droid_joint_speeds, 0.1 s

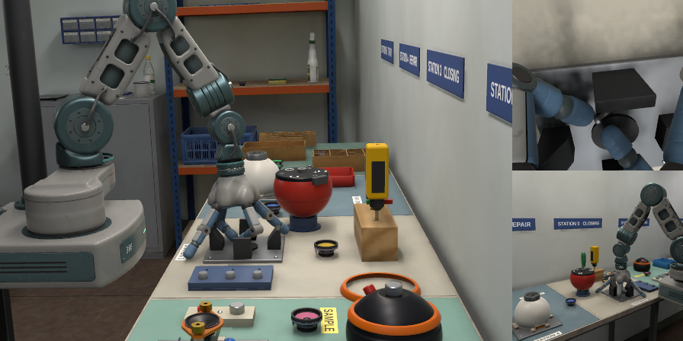R joints -94 72 26 131 6 21 70, 341 247 0, 7 -8 -99, 64 -76 11, 17, tips 0 -18 127, 124 0 138, 0 18 128, -124 0 138. Torso joints 578. Base. Camera 508 -1192 467, -8 98 -20, 100 8 -4

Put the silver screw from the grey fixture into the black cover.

[0.01, -0.01, 0.05, -0.01, 0.00, -0.04, 0.01, 0.90, 0.000, 0.000, 0.000, 0.000, 0.000, 0.000, 0.000, 0.000, 0.000, 0.000, 0.000, 0.000, 0.000, 0.000, 0.000, 0.00]
